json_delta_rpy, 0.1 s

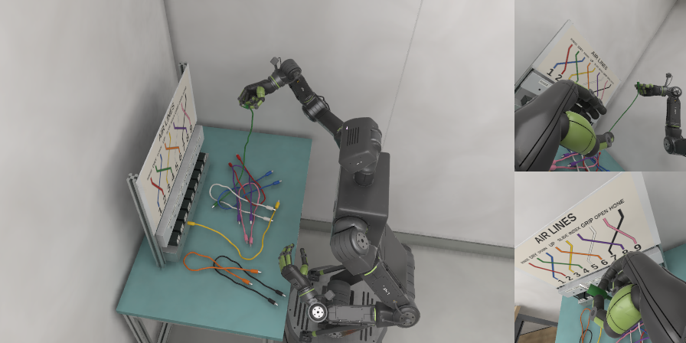R 469 -234 500, 20 89 -41, 93 -30 -19, 2, tips 18 34 107, 18 57 109, 6 46 62, -10 43 56, -23 42 51. L 210 180 251, 8 -99 7, -85 -10 -51, 29, tips 15 -25 125, 21 -69 125, 4 -69 125, -12 -69 122, -27 -71 109. Base. Camera 154 1072 1746, 13 -63 -77, -98 -19 -2

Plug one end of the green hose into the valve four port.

{"right": {"position": {"x": -3.5, "y": 0.5, "z": 20.5}, "rotation": {"roll": 3.1, "pitch": -1.4, "yaw": 0.3}, "grip": 0.00}}
